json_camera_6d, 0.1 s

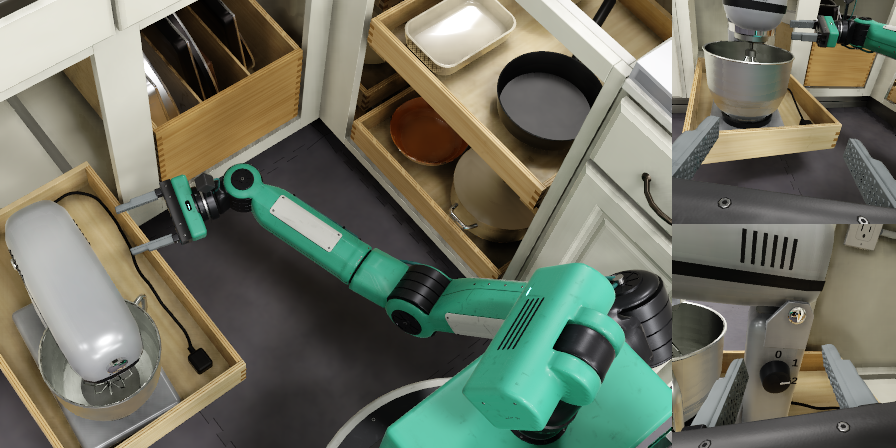R -355 9 1713, -92 35 -18, -37 -93 9, 66. L -212 451 1526, -34 -77 55, 94 -22 26, 110. Camera 1757, 9 -49 -87
{"right": {"position": [-0.355, 0.009, 1.713], "rotation": [0.133, -0.147, -0.980, -0.367, -0.926, 0.089], "gripper": 0.066}, "left": {"position": [-0.212, 0.451, 1.526], "rotation": [0.076, -0.603, -0.794, 0.939, -0.224, 0.260], "gripper": 0.110}}

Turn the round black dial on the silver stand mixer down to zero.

{"right": {"position": [-0.357, 0.019, 1.732], "rotation": [0.133, -0.146, -0.980, -0.367, -0.926, 0.089], "gripper": 0.066}, "left": {"position": [-0.214, 0.461, 1.544], "rotation": [0.076, -0.603, -0.794, 0.939, -0.224, 0.261], "gripper": 0.110}}
